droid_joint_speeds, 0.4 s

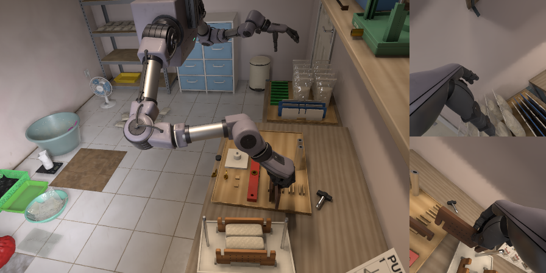R joints -6 57 108 49 -58 14, 474 -496 212, -1 -1 -100, 100 6 -1, 3, tips 15 40 124, 21 58 124, 5 57 125, -12 43 56, -28 39 51. L joints -8 51 132 19 -57 39, 499 380 347, 43 0 -90, -90 0 -43, 96, tips 15 12 123, 26 -105 124, 5 -106 125, -16 -106 122, -40 -102 103. Torso joints 558. Base. Camera 425 -1119 872, -22 76 -61, 97 21 -8

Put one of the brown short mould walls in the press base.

[-0.18, 0.48, -0.60, 0.94, 0.55, -0.77, 1.00, 0.000, 0.000, 0.000, 0.000, 0.000, 0.000, 0.000, 0.000, 0.000, 0.000, 0.000, 0.000, 0.000, 0.000, 0.000, 0.00, 0.00, 0.00, 0.00, 0.00, 0.00, 0.00, 0.000, 0.000, 0.000, 0.000, 0.000, 0.000, 0.000, 0.000, 0.000, 0.000, 0.000, 0.000, 0.000, 0.000, 0.000, 0.000, 0.000, 0.000, 0.000]
